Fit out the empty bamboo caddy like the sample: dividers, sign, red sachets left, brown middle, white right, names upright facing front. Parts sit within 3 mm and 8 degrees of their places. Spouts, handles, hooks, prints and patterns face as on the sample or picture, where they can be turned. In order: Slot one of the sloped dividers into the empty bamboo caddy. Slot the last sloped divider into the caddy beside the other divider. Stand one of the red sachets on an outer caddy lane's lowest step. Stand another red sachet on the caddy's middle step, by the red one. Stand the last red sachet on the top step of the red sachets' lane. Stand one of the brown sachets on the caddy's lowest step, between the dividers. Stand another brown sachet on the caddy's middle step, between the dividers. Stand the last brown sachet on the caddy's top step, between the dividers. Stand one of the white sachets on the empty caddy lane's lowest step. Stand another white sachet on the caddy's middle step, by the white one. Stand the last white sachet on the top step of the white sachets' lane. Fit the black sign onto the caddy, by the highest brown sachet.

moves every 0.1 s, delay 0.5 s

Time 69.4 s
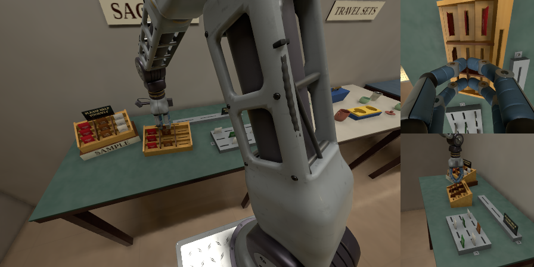C543 R460603369501600502485498599000t518493646i518507647m482508646r482494646e506485306

R500504500
hold
hold
hold
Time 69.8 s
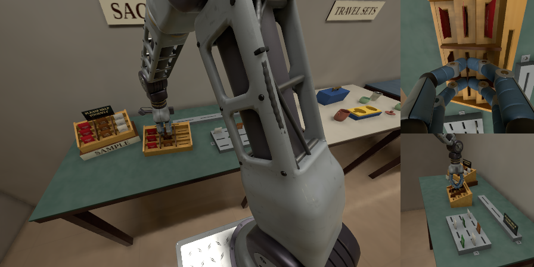C543 R461610369501600502485498599000t518493646i518507647m482508646r482494646e504487308

Rt500503498i500495498m500496498r500504498
R500501500t500499500i500499500m500499500r500501500
Ri500501500m500501500r500499500
hold
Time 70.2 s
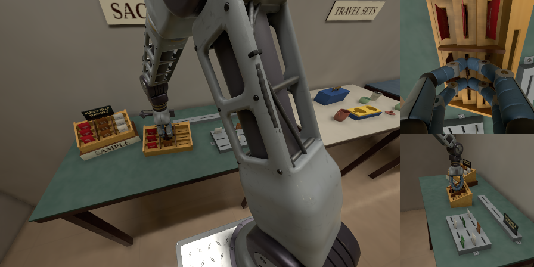C543 R460611369501600503485497599000t518493646i518507647m482508646r482494646e504488309

Rt500499500i500501500m500501500r500499500
Ri500501500m500501500r500499500
Rt500495500i500505500m500505500r500495500
R500498500t500494500i500507500m500507500r500492500
R500488500t500495500
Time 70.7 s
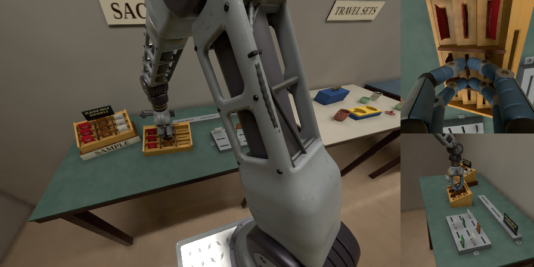C543 R460611369501600503485497599001t518491647i518508647m482510646r482492646e504488309

R500477500t500497500m500502500
R502470501
R508471502
R523476506
R538483510
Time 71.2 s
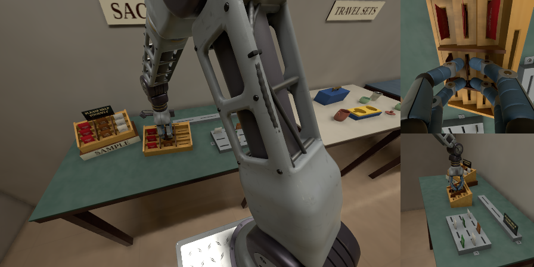C543 R461610369501600503485498599011t518486647i518513647m482515646r482487646e504487308

R550490514500499500500
R553494515499498500500
R556498515499497499500
R555499516
